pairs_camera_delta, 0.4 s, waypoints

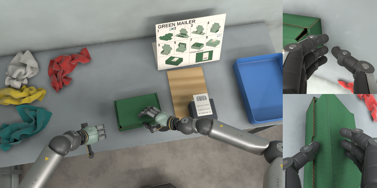R 15 123 1217, -78 -6 62, -17 -94 -30, 36, tips 0 -27 143, 23 25 145, 0 27 146, -23 34 146. L -198 176 1161, 29 0 96, -94 20 28, 5, tips 0 12 145, 23 -11 146, 0 -10 146, -23 -11 147. Base. Camera 1302, 0 -32 -95

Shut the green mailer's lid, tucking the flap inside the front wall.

R: position x=+4 y=+17 z=+4 rotation rx=+2.2 ry=-0.4 rz=+0.2 grip=+14 thumb thumb_x=+0 thumb_y=-8 thumb_z=+2 index index_x=+0 index_y=+8 index_z=+1 middle middle_x=+0 middle_y=+6 middle_z=+0 ring ring_x=+0 ring_y=+5 ring_z=+1 | L: position x=+0 y=+0 z=+1 grip=+1 thumb thumb_x=+0 thumb_y=+0 thumb_z=+0 index index_x=+0 index_y=+0 index_z=+0 middle middle_x=+0 middle_y=+0 middle_z=+0 ring ring_x=+0 ring_y=+0 ring_z=-1 | base forward=+0 left=+0 turn_left=+0.0
